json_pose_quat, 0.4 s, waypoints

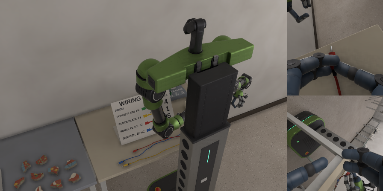R 188 -593 -8, -62 60 -51, -67 -7 74, 22, tips 0 -20 129, 12 19 130, -12 19 131. L 136 -349 25, 5 -73 -68, -84 34 -43, 0, tips 0 7 128, 12 -2 128, -12 -12 132. Base. Camera -890 757 1487, 68 -35 -65, -48 -88 -3
{"right": {"position": [0.188, -0.593, -0.008], "rotation": [0.064, 0.543, -0.678, -0.491], "gripper": 0.022, "thumb": [0.000, -0.020, 0.129], "index": [0.012, 0.019, 0.130], "middle": [-0.012, 0.019, 0.131]}, "left": {"position": [0.136, -0.349, 0.025], "rotation": [0.171, 0.445, -0.801, 0.363], "gripper": 0.000, "thumb": [0.000, 0.007, 0.128], "index": [0.012, -0.002, 0.128], "middle": [-0.012, -0.012, 0.132]}, "base": [0.000, 0.000, 0.000]}

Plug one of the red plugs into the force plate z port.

{"right": {"gripper": 0.021, "thumb": [0.000, -0.019, 0.129], "index": [0.012, 0.018, 0.130], "middle": [-0.012, 0.020, 0.131]}, "left": {"position": [0.136, -0.349, 0.047], "thumb": [0.000, 0.002, 0.125], "index": [0.012, -0.002, 0.127], "middle": [-0.012, 0.000, 0.125]}}
